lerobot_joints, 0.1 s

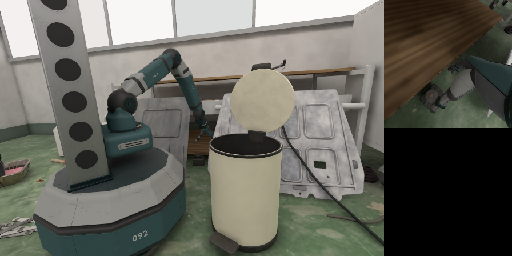R joints -17 51 103 2 52, 588 197 166, -15 45 -88, 84 -41 -35, 96, tips 15 -10 124, 21 104 125, 4 105 126. Torso joints 17. Camera -90 -776 555, 50 83 -23, 85 -53 -6
{"j1.pos": -16.8, "j2.pos": 50.7, "j3.pos": 103.1, "j4.pos": 2.4, "j5.pos": 52.5, "grip.pos": 100, "thumb_x.pos": 15.3, "thumb_y.pos": -10.3, "thumb_z.pos": 123.6, "index_x.pos": 20.7, "index_y.pos": 103.9, "index_z.pos": 124.6, "middle_x.pos": 3.9, "middle_y.pos": 104.6, "middle_z.pos": 125.6, "t1.pos": 17.0}

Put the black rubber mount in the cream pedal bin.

{"j1.pos": -16.6, "j2.pos": 55.4, "j3.pos": 101.9, "j4.pos": 0.2, "j5.pos": 58.7, "grip.pos": 100, "thumb_x.pos": 15.4, "thumb_y.pos": -10.3, "thumb_z.pos": 123.9, "index_x.pos": 20.7, "index_y.pos": 104.2, "index_z.pos": 125.4, "middle_x.pos": 3.9, "middle_y.pos": 104.4, "middle_z.pos": 125.6, "t1.pos": 17.0}
